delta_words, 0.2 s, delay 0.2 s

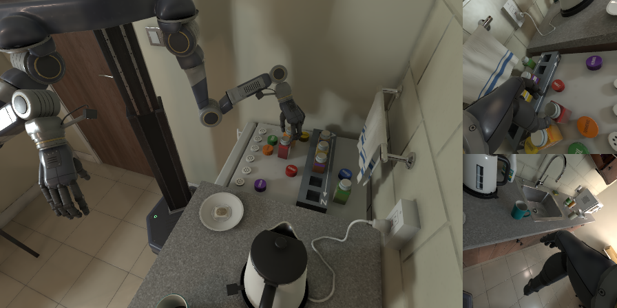R -414 489 371, 0 100 0, 32 0 -95, 96, tips 15 -12 123, 21 106 124, 4 106 125, -13 107 122, -28 104 102. L 188 661 760, 1 100 0, -48 0 88, 49, tips 15 -15 124, 24 -79 125, 6 -78 125, -10 -40 66, -21 -39 60. Base. Camera 791, -5 71 71, 100 7 0

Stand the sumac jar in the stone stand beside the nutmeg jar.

R right 0 tipaway 0 L left 9 down 9 away 3 cw 10 close 1t500500500i499500500m500500500r500500499l500500500 B500500500
